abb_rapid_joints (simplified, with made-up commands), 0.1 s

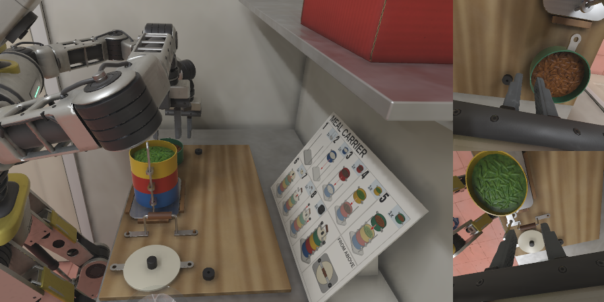R joints 114 39 -92 111 -69 95 0, 378 -124 261, 1 0 -100, 95 -30 1, 39. L joints 95 32 -99 91 94 -84 127, 480 131 120, 0 0 -100, -94 35 0, 20. Torso joints 387. Base. Camera 262 -791 599, 32 81 -50, 94 -35 4
T_ROB_R: MoveAbsJ [113.5,38.9,-92.3,111.3,-68.8,94.6,0.3], v10, fine, tool0;
T_ROB_R: g_MoveTo 39.5;
T_ROB_L: MoveAbsJ [94.6,32.1,-98.6,90.9,93.7,-83.8,127.5], v10, fine, tool0;
T_ROB_L: g_MoveTo 20.5;
Set_torso [387.1];
Set_base [0.0,0.0,0.0];

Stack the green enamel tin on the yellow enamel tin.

T_ROB_R: MoveAbsJ [114.4,45.4,-91.3,115.5,-67.8,96.8,-1.4], v300, fine, tool0;
T_ROB_L: MoveAbsJ [93.6,32.2,-99.0,92.7,92.9,-82.9,129.3], v150, fine, tool0;
